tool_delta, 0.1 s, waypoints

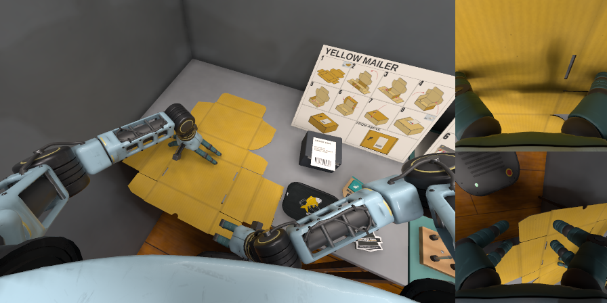R 15 615 86, -34 91 24, -84 -41 35, 63, tips 19 -40 124, 19 40 124, -19 40 124, -19 -40 124. L -125 671 406, 5 99 12, -91 0 41, 112, tips 20 95 112, 19 -95 112, -19 -95 113, -19 95 113. Base. Head 6 59. Camera 1468, 0 86 51, 100 0 0

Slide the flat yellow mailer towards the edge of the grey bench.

R500501501501501500501t500500500i500500500m500500500r500500500 L543498505501516500500t502499500i500501500m500500500r500500500 B500500500 E501500
